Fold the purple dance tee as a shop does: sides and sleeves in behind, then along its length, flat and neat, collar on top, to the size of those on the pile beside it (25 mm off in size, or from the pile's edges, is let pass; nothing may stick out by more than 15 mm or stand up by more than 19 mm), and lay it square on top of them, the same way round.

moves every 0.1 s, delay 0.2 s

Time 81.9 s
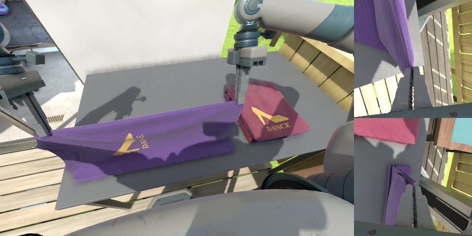C555 R551599332510587452517451415003e622546331 L398599302509587452516451414004e339544269 E488555

R497516516495500499500e486500511 L497516516495500499500e510500519
R497517516495499499500 L497516516495500500500e509502518
R497517515495500499500 L497517515496500500500e510503519
R497517515496500499500e484504511 L497517515496501500500e511498519
R497517514496500499500e485499510 L497517514496501499500e511499518
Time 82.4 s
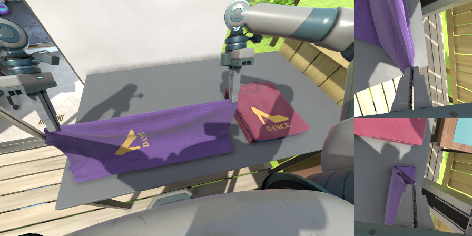C555 R550606339511583445516444419003e616547336 L397606310511583445516444419004e343544277 E488555

R498512509e489497507 L498511509
L499506504
R500501500
hold
L500499499
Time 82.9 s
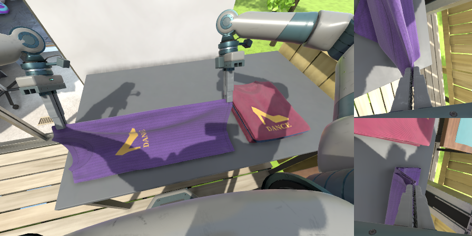C555 R549611344512580441515440422003e612547338 L396611314511580441514440421004e346544281 E488555

hold
hold
hold
hold
hold
